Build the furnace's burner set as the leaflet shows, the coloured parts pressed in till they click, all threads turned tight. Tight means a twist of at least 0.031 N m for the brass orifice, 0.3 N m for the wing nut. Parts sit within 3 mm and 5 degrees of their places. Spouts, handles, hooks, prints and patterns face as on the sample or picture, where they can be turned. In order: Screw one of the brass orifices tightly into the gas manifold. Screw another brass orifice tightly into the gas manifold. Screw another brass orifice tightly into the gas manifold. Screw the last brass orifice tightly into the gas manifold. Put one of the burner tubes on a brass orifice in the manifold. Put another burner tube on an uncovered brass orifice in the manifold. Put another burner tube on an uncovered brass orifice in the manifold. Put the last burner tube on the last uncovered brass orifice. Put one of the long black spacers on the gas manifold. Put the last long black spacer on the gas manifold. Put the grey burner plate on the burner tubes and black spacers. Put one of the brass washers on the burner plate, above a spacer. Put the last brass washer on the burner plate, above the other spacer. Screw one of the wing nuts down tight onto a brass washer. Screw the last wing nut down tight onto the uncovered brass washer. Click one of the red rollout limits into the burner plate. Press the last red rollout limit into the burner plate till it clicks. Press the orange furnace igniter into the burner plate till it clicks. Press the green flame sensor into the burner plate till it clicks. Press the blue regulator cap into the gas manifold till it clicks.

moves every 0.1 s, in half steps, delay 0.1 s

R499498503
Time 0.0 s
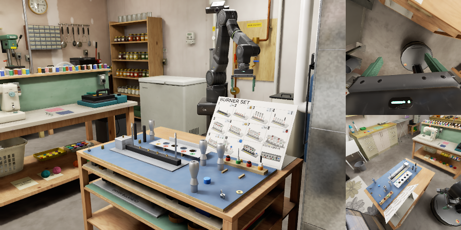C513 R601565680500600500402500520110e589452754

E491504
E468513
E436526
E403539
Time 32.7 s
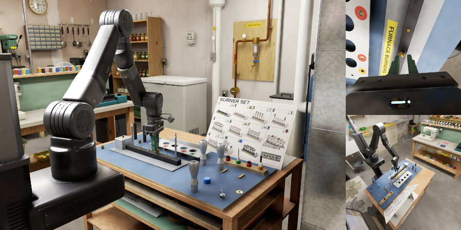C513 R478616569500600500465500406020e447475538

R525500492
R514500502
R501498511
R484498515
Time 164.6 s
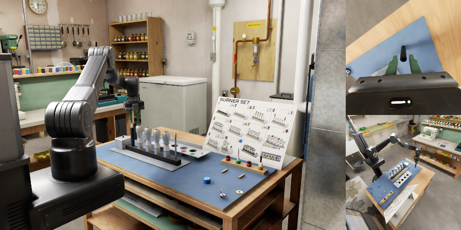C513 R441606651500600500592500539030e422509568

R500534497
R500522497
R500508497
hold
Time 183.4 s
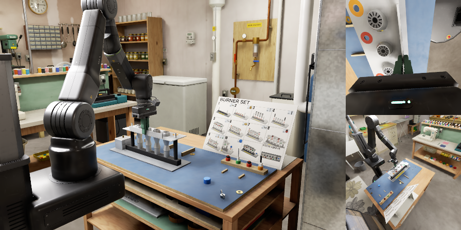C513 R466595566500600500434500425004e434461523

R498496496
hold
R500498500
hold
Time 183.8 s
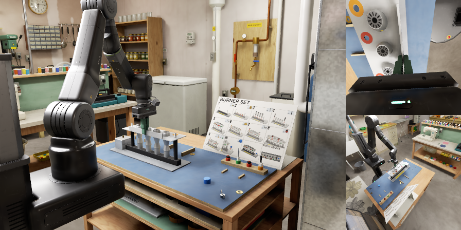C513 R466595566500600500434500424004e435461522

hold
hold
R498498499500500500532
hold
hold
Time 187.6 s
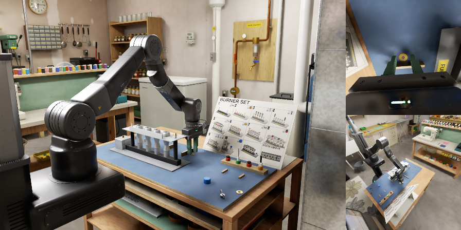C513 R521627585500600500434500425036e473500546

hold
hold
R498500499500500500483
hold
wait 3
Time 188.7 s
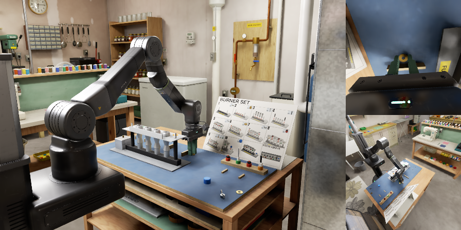C513 R521628585500600500434500425022e472500546

R494420489
R487406481
R482402472
R476406461
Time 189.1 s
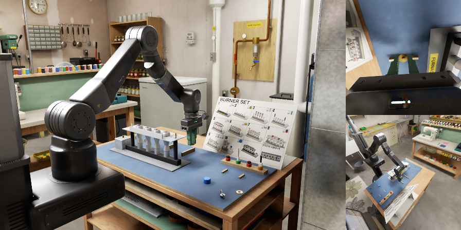C513 R519612583500600500434500425022e468488540

R471412451
R464422440
R459432431
R455446424499498502500
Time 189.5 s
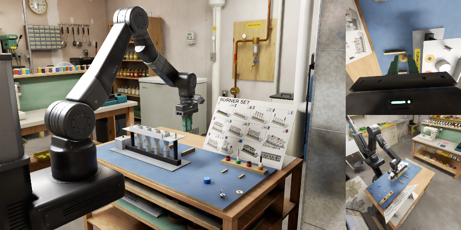C513 R513593573500600500434500425022e460473527

R451460419
R455478427
R463496442
R476512461500498500500
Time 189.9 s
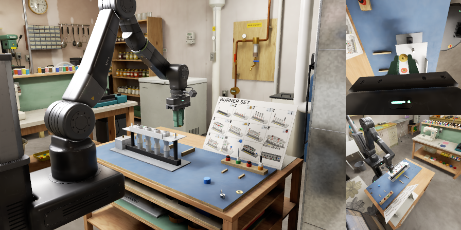C513 R502584554500600500434500425022e450460513

R490522481
R497520495500500500500
hold
hold
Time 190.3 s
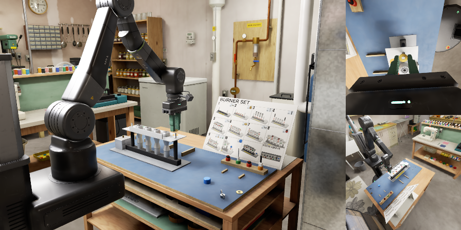C513 R500588551500600500435500424022e451460513

hold
R497504500
R496510502
R497512500
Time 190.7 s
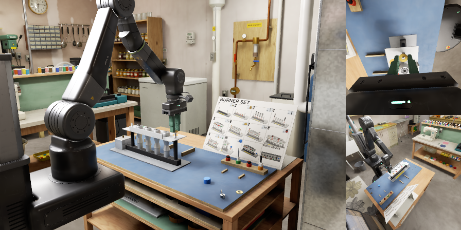C513 R500589551500600500435500424022e451461514

R498510499
R498506499
hold
hold
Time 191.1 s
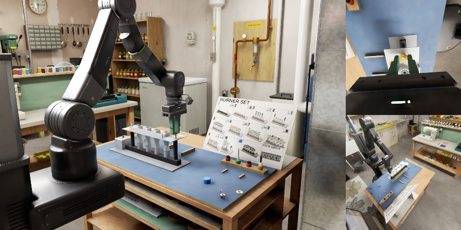C513 R500591551500600500435500424022e452462515

hold
R498508499
R498518499
R498522499
R497520500
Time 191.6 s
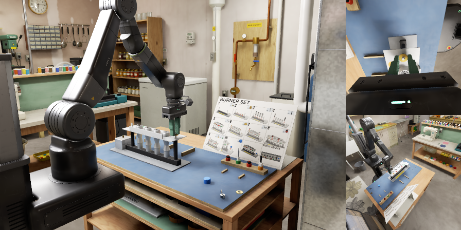C513 R500594551500600500435500424022e453463517

R497512500
hold
hold
R497498497500500500513
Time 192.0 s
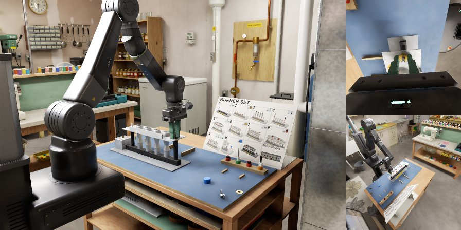C513 R500596551500600500435500424022e454464518

hold
hold
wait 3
R498496499
R498484499
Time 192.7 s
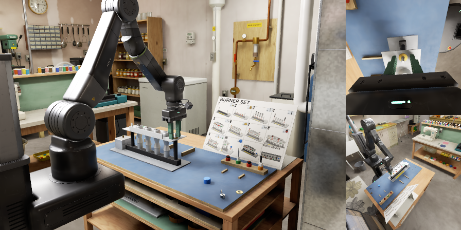C513 R500596551500600500435500424035e454464518

R501470498
R508470491
R517480480
R534494461
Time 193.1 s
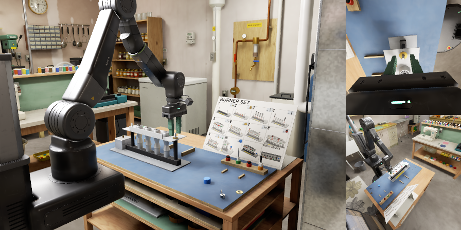C513 R501591550500600500435500424035e453461514

R550504442500498500500
R561514429
R567518423500498500500
R568522421500498500500
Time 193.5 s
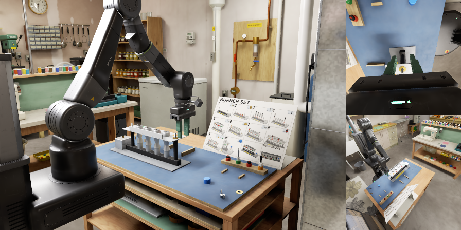C513 R511592539500600500435500424035e459462510

R568524421500496500500
R568526424
R568526424500498497500
R567528423500498497500
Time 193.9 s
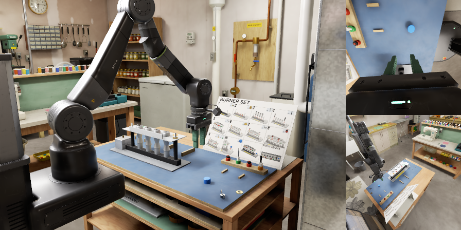C513 R528598520499600500437500422035e474468503

R567530423498498499500
R567532426
R564532426500498500500
R564534426
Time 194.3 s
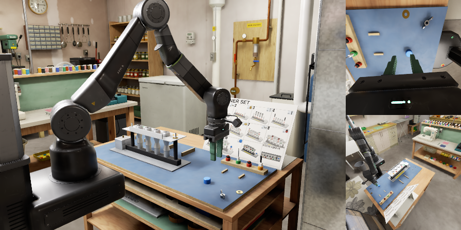C513 R543605504499600500438500421035e487475497

R561536429498498499500
R551536441498498499500
R539534455
R522530474
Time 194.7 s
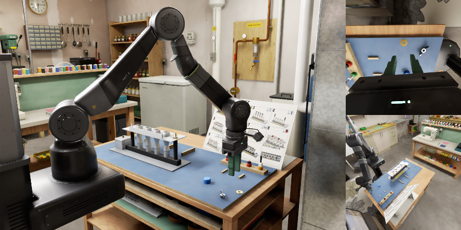C513 R555612491499600500440500420035e496482491

R506526490
R498514499
hold
R497498500501498498500
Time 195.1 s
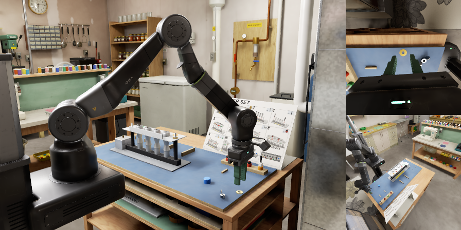C513 R558618487500600500440500420035e500487490

hold
R498498499500500500500
hold
R497500500
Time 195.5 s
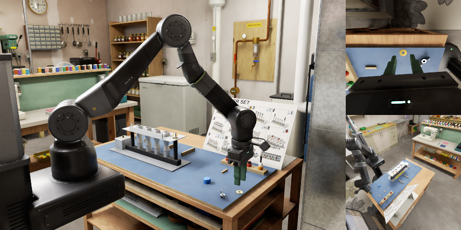C513 R558618487500600500440500420035e500487490

R497510500
R497522500
R499532502
R499536502
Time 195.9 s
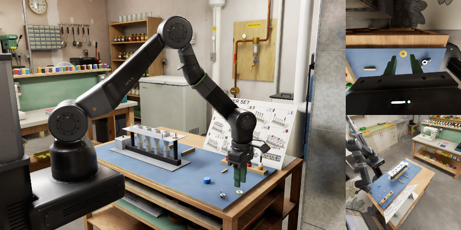C513 R558621487500600500440500420035e502489490

R497532500
R497522500
R497510500
R497502500
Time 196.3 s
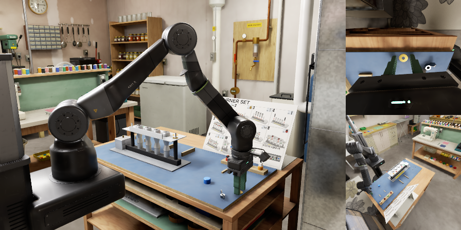C513 R558628487500600500440500420035e505493491

hold
hold
R498500499500500500484
hold
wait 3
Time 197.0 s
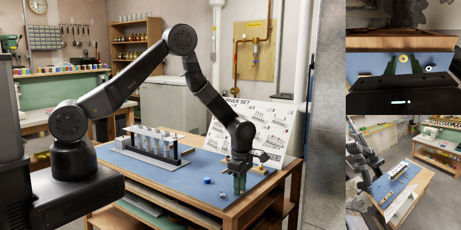C513 R558628487500600500440500420023e505494491

R497500500
R497490500
R496470502500500500494
R487446510
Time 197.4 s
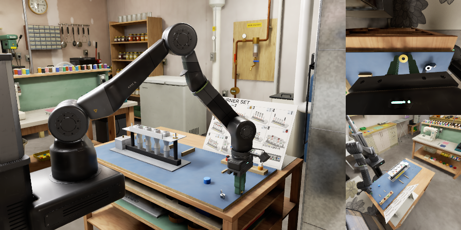C513 R558625487500600500440500420023e504492491

R472428523
R459420539
R448426551
R439436558
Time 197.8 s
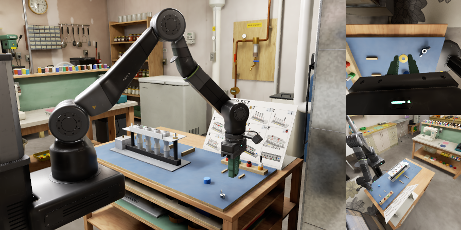C513 R550610495500600500440500420023e492479494

R434444562
R431450565
R428454568
R427460569
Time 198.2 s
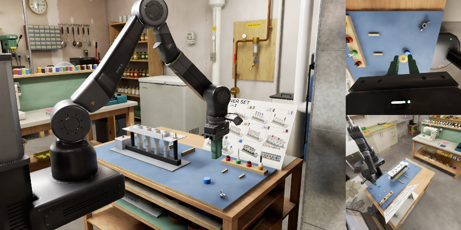C513 R538600507500600500440500420023e481471498

R426464571
R426466571
R426468571500498500500
R426472571
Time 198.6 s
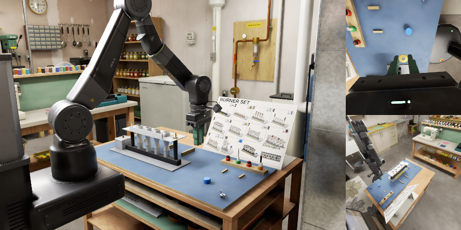C513 R520591525500600500441500420023e464462504

R425476572
R425476572
R425478572
R425480572
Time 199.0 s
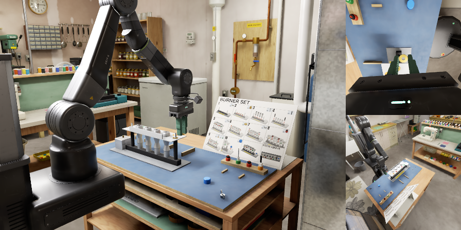C513 R503586541501600500441500419023e452458508

R425482572
R425482572
R425484572
R425488572
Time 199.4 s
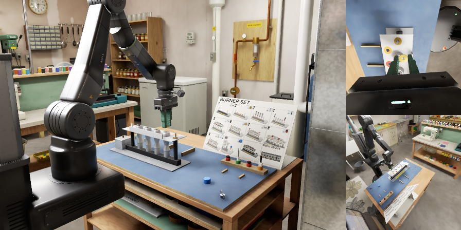C513 R487583558500600500441500419023e442457512

R425490572
R425490572
R425492572
R425494572
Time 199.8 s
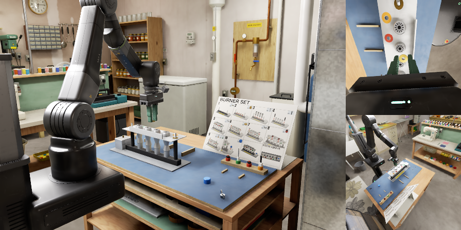C513 R472581572500600500441500419023e436458516

R425498572
R425502572
R425506572
R434512565
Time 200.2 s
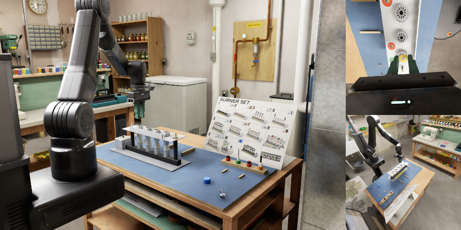C513 R454582590500600500441500419023e427462526

R447518552
R464522532
R484526513
R496520502
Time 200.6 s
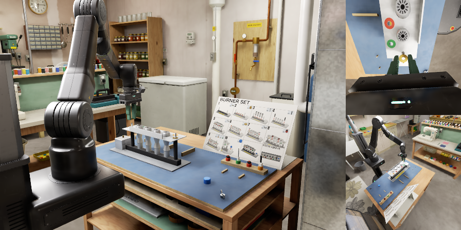C513 R445586598500600500441500419023e423465532

hold
hold
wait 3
R503498497
hold
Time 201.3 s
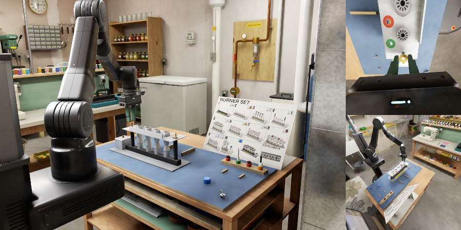C513 R445588599500600500441500419023e423467534

hold
R501498496
hold
hold
R500504497
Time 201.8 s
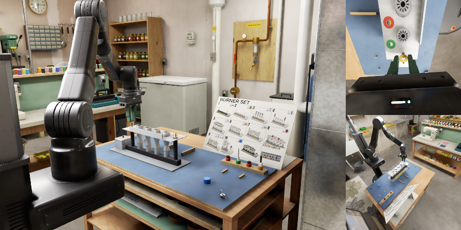C513 R446588598500600500441500419023e423467534

R500510497
R500512497
R500510497
hold
